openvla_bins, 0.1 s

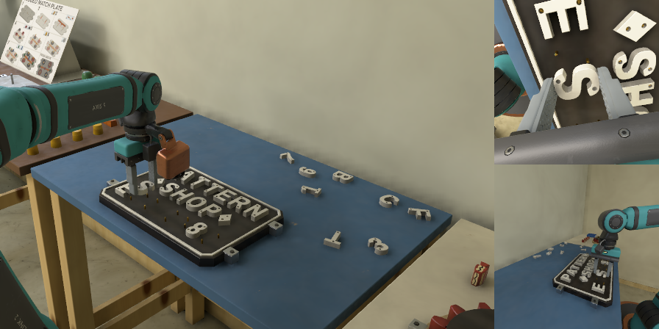R -237 46 1209, -3 90 44, 66 -31 68, 46. Camera 652, 4 -89 -44

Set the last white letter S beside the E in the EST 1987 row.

126 128 129 128 128 129 87
